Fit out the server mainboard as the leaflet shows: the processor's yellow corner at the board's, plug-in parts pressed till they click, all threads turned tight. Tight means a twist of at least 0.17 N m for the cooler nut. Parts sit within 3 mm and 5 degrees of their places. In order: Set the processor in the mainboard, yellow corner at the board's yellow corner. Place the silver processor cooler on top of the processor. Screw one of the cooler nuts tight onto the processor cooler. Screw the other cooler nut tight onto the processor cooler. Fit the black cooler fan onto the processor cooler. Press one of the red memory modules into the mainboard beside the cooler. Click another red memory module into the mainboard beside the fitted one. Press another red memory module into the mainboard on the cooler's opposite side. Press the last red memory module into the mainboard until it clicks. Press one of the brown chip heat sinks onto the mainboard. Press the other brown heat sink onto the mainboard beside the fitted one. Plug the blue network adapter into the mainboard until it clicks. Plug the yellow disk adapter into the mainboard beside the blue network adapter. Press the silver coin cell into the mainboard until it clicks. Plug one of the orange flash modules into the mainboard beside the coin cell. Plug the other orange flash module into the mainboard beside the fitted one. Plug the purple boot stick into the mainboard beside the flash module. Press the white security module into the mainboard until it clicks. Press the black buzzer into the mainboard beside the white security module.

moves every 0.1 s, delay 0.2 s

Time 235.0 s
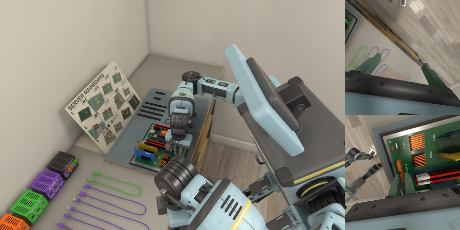C543 R510727423500600499406500533013e528680498 L505667321500600500517500402110e567629278

R501480509
R503477521e511486517
R505482535500500500509e522487531
R506491548e533493539
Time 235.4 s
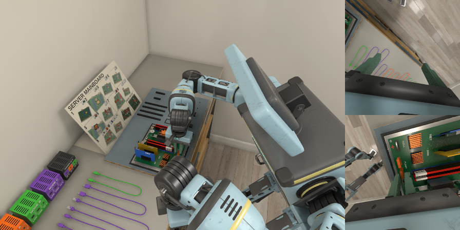C543 R510722425500600499406500534013e528678499 L505667321500600500517500402110e567629278

R508498556e543496543
R508500558
R507501559
R507501558
